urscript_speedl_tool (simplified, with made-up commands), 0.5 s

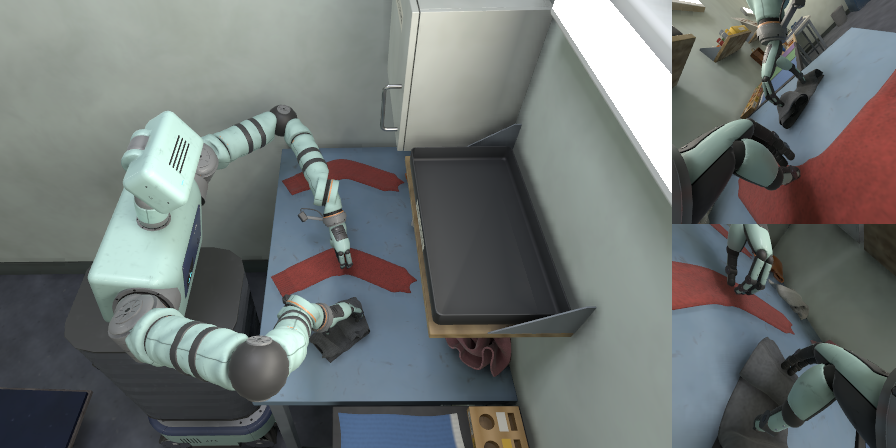R -10 1036 524, 7 100 4, 87 -8 48, 66, tips 13 0 104, 18 79 105, 3 79 105. L -8 1032 708, 6 99 -13, -41 14 90, 9, tips 13 -29 104, 18 -50 105, 3 -50 105. Base. Camera 1072, -2 77 63, 100 2 0

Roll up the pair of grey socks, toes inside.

right: speedl(in_tool([0.001, 0.035, -0.053, 0.41, -0.01, 0.00]), a=5)
right: rq_move(45)
right: set_thumb([0.000, 0.000, 0.000])
right: set_index([0.000, 0.000, 0.000])
right: set_middle([0.000, 0.000, 0.000])
left: speedl(in_tool([-0.011, 0.000, 0.000, 0.00, 0.00, -0.05]), a=5)
left: rq_move(226)
left: set_thumb([0.000, 0.000, 0.000])
left: set_index([0.000, 0.000, 0.000])
left: set_middle([0.000, 0.000, 0.000])
set_base([0.000, 0.000, 0.000])
